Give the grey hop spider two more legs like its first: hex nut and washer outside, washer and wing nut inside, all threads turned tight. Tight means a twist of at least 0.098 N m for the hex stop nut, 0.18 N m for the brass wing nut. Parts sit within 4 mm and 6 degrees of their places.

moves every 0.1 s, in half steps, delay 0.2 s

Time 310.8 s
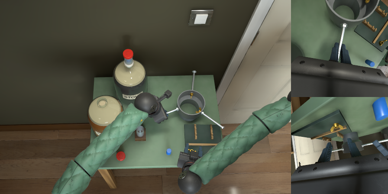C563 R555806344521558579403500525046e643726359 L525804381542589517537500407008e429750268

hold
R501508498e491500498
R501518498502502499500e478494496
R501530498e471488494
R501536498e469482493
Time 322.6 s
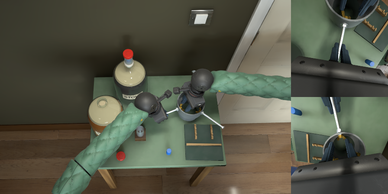C563 R546798388481598492463500593033e679731360 L525804381542589517537500407008e429749268

hold
R500506500
R498516501
R498524501
R499528498
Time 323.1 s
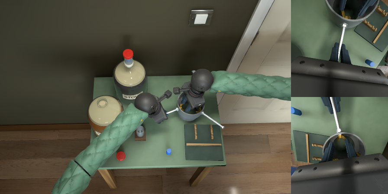C563 R546798388481598492463500593033e679732360 L525804381542589517538500407008e429749268

R501526496
R501520496500500500477
R501502498
R500486500
R501470502
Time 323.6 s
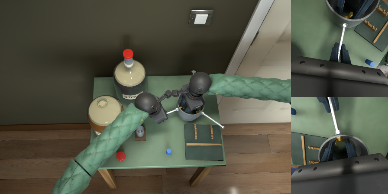C563 R545805388481598493463500593032e678735360 L525804381542589517537500407008e429749268

R500468506
R497474511
R496486514
R495494518
R495494518501500502500
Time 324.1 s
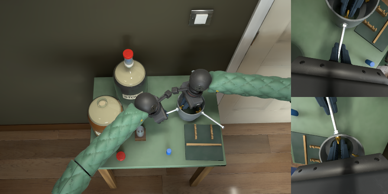C563 R545800390481598493463500593010e677733360 L525804381542589517538500407008e429749268

R498492513
R501488504
R504488491
R508488479
R511492474
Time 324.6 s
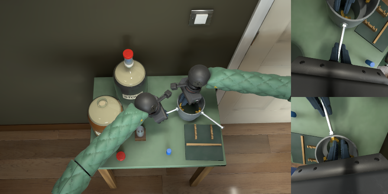C563 R544798393480598492463500593010e676733360 L525804381542589517538500407008e429749268

R513496473500500500523
R509498483
hold
R501498498
hold
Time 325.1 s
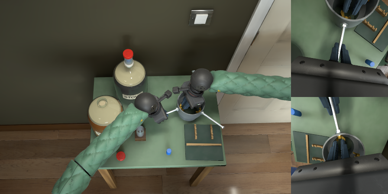C563 R545797388480598493463500593018e679732360 L525804381542589517538500407008e429749268

hold
hold
R501506498
R501516498
R502524499
R502528499
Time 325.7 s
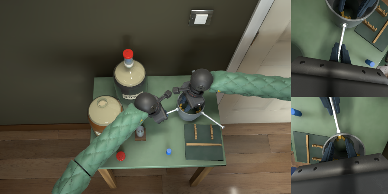C563 R545798388480598493463500593033e679732360 L525804381542589517538500407008e429749268

R503526497499500498500
R503520495499500498477
R501504498
R500486500
R499470504
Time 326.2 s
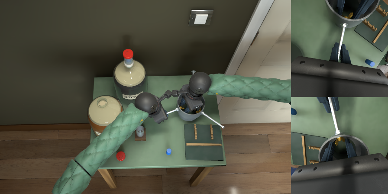C563 R545804388481598492463500593034e678735360 L525804381542589517537500407008e429749268

R500468506
R497474511
R496486514
R494492516
R495494518
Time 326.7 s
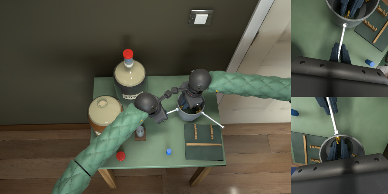C563 R545800390481598492463500593011e677733360 L525804381542589517538500407008e429749268

R496490514
R499486504
R505486490
R509490481
R511494474
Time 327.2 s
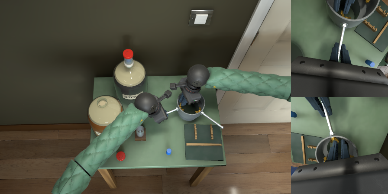C563 R543798393481598492463501593010e675733360 L525804381542589517538500407008e429749268

R513496473501500502523
R509498481
R506498492500500500500
hold
hold
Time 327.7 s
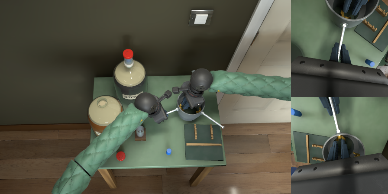C563 R545797388480598493463500593018e679732360 L525804381542589517538500407008e429749268

hold
R502506499
R500516500
R500524500
R501528498
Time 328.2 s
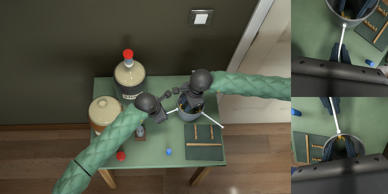C563 R545798388481598493463500593033e679732360 L525804381542589517537500407008e429749268

R503526497
R503520497500500500476
R502504499
R500488500
R499472502
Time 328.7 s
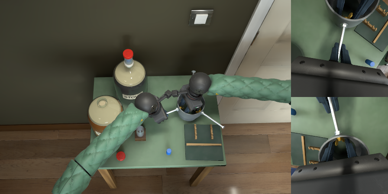C563 R545805388481598493463500593033e678736360 L525804381542589517537500407008e429749268

R499466504
R497474511
R496484516
R493492519
R493492519
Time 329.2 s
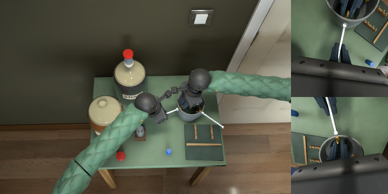C563 R544800390481598492463500593009e677734360 L525804381542589517538500407008e429749268

R495490512
R499484502
R505486490
R509488481
R512494476e500498500
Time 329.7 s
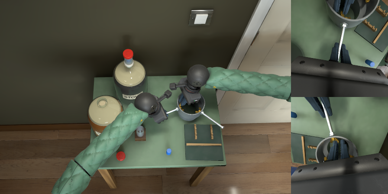C563 R543798393481598492463500593009e675733360 L525804381542589517538500407008e429749268

R511496474500500500524e500500500
R509498481
hold
hold
hold
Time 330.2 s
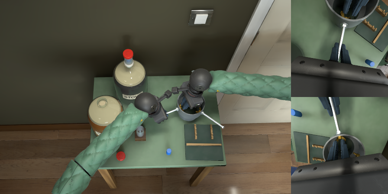C563 R545797388481598493463500593021e678731360 L525804381542589517537500407008e429749268

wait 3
R504508499
R504518499
R504524499
R501528498
R501526498
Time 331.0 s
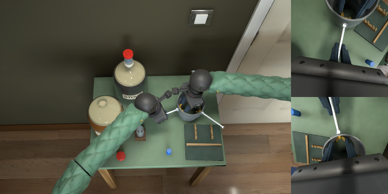C563 R545799388481598493463500593033e678732360 L525804381542589517537500407008e429749268

R503520495498500501477
R501502498
R500486500
R499470502
R500468506
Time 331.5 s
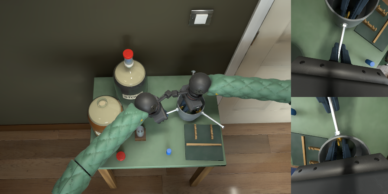C563 R545805388481598492463500593010e678736360 L525804381542589517537500407008e429749268

R497474511
R496486514
R495492518
R495494518
R496492514
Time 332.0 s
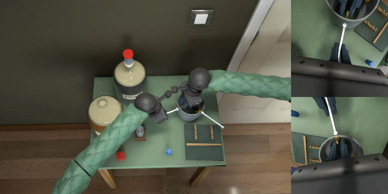C563 R544799390481598492463501593011e676733360 L525804381542589518538500408008e429749268

R501488502
R505488490
R509488481
R511492474
R511496474500500500523
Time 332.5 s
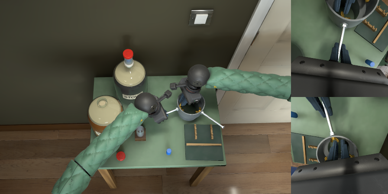C563 R543798392481598492463501593010e676733360 L525804381542589517538500407008e429749268

R509498481
hold
hold
R502498499
hold
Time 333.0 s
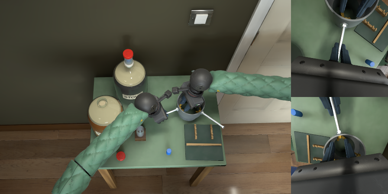C563 R545797388481598492463501593033e678732360 L525804381542589517538500407008e429749268

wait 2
R501506498502500501500
R501516498
R502524499
R502528499
R501526498
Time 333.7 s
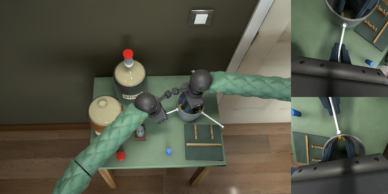C563 R545799388480598493463499593033e678733360 L525804381542589517537500407008e429749268

R501520496500500500477
R501504498
R500488500
R499472502
R499468504
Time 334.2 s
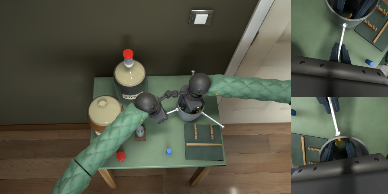C563 R545805388480598493463499593025e678736360 L525804381542589517537500407008e429749268

R499472511
R496484516
R493492519
R493494519
R495490512
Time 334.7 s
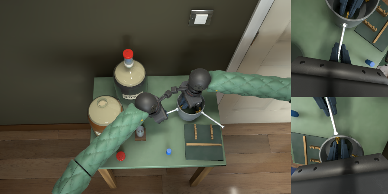C563 R544799390480598493463500593011e677733360 L525804381541589517538500408008e429749268

R499486504502500499489
R503486497
R504490493
R505494494501500502500
hold
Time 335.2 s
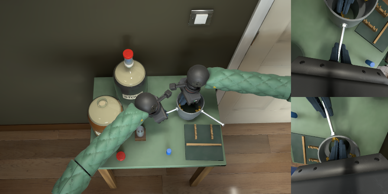C563 R543798392481598493463500593000e675733360 L525804381541589517538500408008e429749268

hold
hold
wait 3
R503500497
R503502497
R502504501
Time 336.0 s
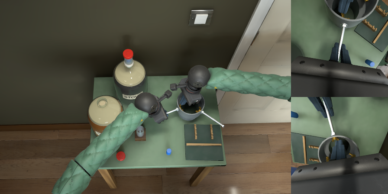C563 R543797392480598493463500593000e676733360 L525804381542589517538500407008e429749268

R501506504
R500508506
R500510506499502498500 L502496499501502498500
R499510504
R501510502500500500500 L503496497
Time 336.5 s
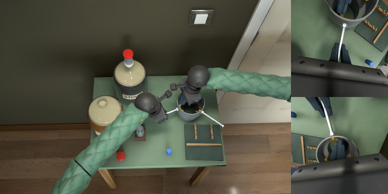C563 R543799393480598493463500593000e675734360 L525804381541589517538500407008e429749268

R501510502
R501510504
R501512502
R502512501
R502514501
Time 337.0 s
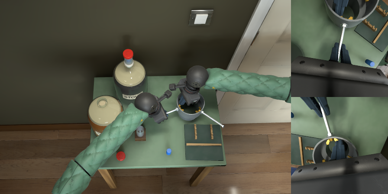C563 R543801394481598492463500593000e674735361 L525804381541589517538500407008e429749268

R502516499
R504518499
R504518499
R504520499
R504520499
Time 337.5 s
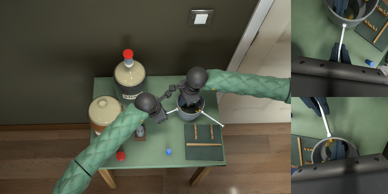C563 R543803393480598492463500593000e674736361 L525803381541589517538500407008e429749268

R502498499500500500500 L502498499502500499500
L502498499500500500500
L501498498
hold
hold
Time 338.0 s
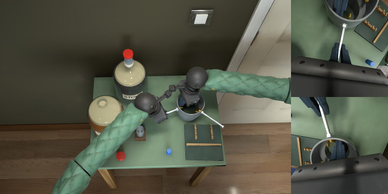C563 R543804393481598491463501593000e674737361 L525803381542589517537500407008e429749268

hold
R511494501502500499500
R518494503504500501514
R517494501514502504500
R513498496525502507500
R512500492538502510500
